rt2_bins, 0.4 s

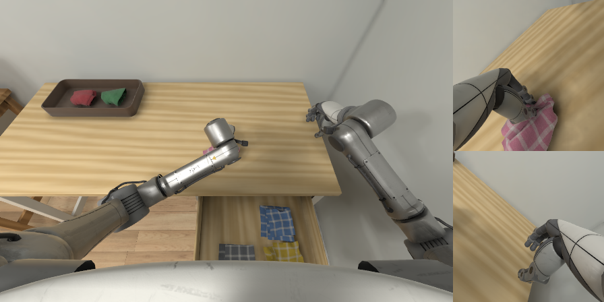R 590 -319 991, 16 2 -99, 98 14 17, 51, tips 13 17 134, 25 84 135, 7 84 135, -11 84 132. L 605 -9 848, -4 1 -100, -99 16 4, 1, tips 16 -37 135, 25 -53 135, 6 -56 136, -11 -52 131. Base. Head 0 56. Camera 126 -2 1522, 56 0 -83, 0 -100 0

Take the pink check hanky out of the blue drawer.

0 128 128 128 128 128 128 131 128 128 128 128 128 128 128 128 128 128 128 128 132 128 126 128 128 128 255 128 128 128 128 128 128 128 128 128 128 128 128 128 128 128 128 128
